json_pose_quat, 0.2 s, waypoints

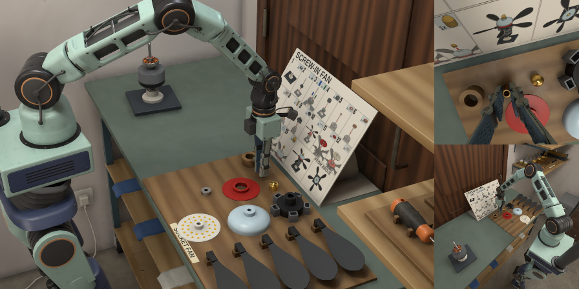R 566 -148 40, 0 0 -100, -8 -100 0, 15. Base. Camera -299 -1432 1122, 41 73 -54, 87 -49 -1
{"arm": {"position": [0.566, -0.148, 0.040], "rotation": [0.002, 0.999, -0.041, -0.001], "gripper": 0.015}, "base": [0.000, 0.000, 0.000]}

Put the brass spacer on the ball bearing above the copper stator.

{"arm": {"position": [0.565, -0.146, 0.053], "rotation": [0.002, 0.999, -0.039, -0.001], "gripper": 0.000}}
